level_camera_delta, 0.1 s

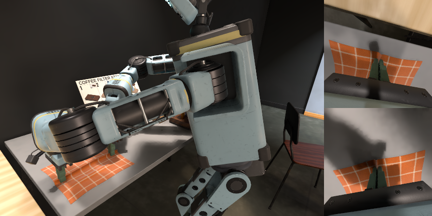R -210 518 757, 0 100 -1, 76 -1 -65, 2. L -353 518 585, -1 100 0, -77 -1 64, 2. Base. Camera 531, 1 36 93, 100 -4 0

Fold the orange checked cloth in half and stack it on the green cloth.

R498503502500500500501 L500505500500500499501 B500500500
